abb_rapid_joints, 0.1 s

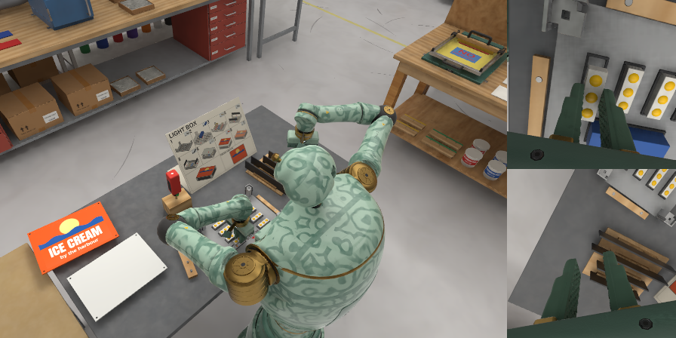R joints 121 76 -104 135 -115 116 -115, 317 -307 314, -1 0 -100, 70 71 0, 25. L joints 79 9 -111 103 93 -84 35, 326 -6 48, 0 0 -100, 100 0 0, 17. Torso joints 394. Base. Camera -229 554 1305, 46 -51 -73, -70 -71 5
T_ROB_R: MoveAbsJ [121.4,75.8,-103.9,134.8,-115.1,115.7,-115.0], vmax, fine, tool0;
T_ROB_R: g_MoveTo 24.9;
T_ROB_L: MoveAbsJ [78.9,8.9,-111.5,102.6,93.0,-84.5,34.5], vmax, fine, tool0;
T_ROB_L: g_MoveTo 16.9;
Set_torso [394.4];
Set_base [0.0,0.0,0.0];

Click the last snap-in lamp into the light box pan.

T_ROB_L: MoveAbsJ [78.4,9.0,-111.7,102.1,92.4,-84.2,34.1], vmax, fine, tool0;
T_ROB_L: g_MoveTo 0.0;
Set_base [-0.1,-0.1,0.0];
